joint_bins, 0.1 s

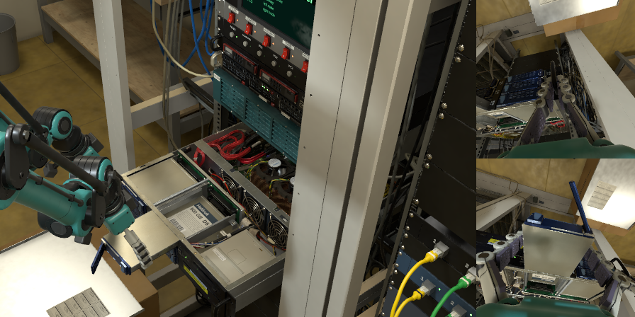R joints -40 41 143 -9 78 38, 504 160 64, 25 1 -97, -5 100 0, 111. L joints 25 39 154 12 66 -27, 573 374 58, 45 0 -89, 0 100 0, 7. Torso joints 254. Camera 78 -712 1125, 48 59 -64, 79 -61 3

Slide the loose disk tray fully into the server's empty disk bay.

129 131 125 128 128 129 223 128 128 128 128 128 128 0 128
